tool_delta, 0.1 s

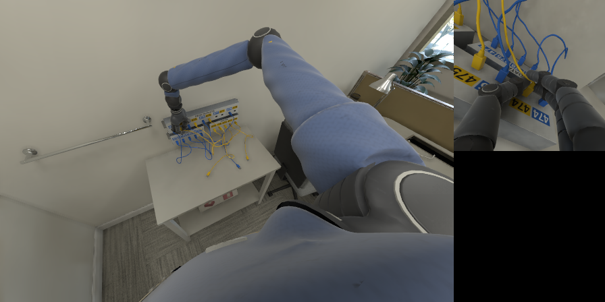R -294 688 730, -9 98 18, -55 10 -83, 0, tips 0 -9 176, 15 3 175, -15 17 180. Base. Head -27 51. Camera 926, 0 78 63, 100 0 0

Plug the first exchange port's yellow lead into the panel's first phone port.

R501501495500500500501t500503495i500506499m500491495 B500500501
